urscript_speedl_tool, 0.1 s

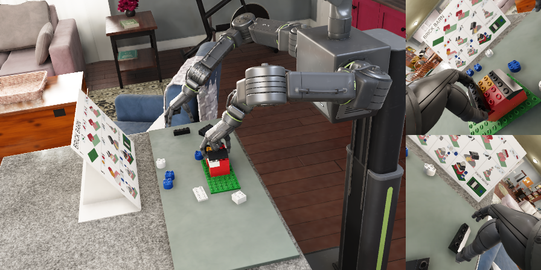R -160 787 1489, 0 100 0, -98 0 -20, 77, tips 13 -5 105, 20 84 106, 5 84 105, -8 34 55, -18 33 50. L -23 752 1190, 0 100 0, 99 0 17, 58, tips 13 -4 104, 20 -75 105, 5 -75 105, -8 -36 47, -18 -35 43. Base. Camera 853, -5 50 87, 100 9 0

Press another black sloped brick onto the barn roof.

speedl(in_tool([0.000, 0.000, 0.000, 0.00, 0.00, 0.00]), a=5) # right
rq_move(13) # right
set_thumb([0.000, 0.000, 0.000]) # right
set_index([0.000, 0.000, 0.000]) # right
set_middle([0.000, 0.000, 0.000]) # right
set_ring([0.000, 0.000, 0.000]) # right
set_little([0.000, 0.000, 0.000]) # right
speedl(in_tool([0.020, 0.000, 0.020, 0.00, 0.00, 0.00]), a=5) # left
rq_move(118) # left
set_thumb([-0.011, 0.020, 0.009]) # left
set_index([0.009, -0.018, 0.008]) # left
set_middle([0.001, -0.019, 0.009]) # left
set_ring([0.000, 0.000, 0.000]) # left
set_little([0.000, 0.000, 0.000]) # left
set_base([0.000, 0.000, 0.00])
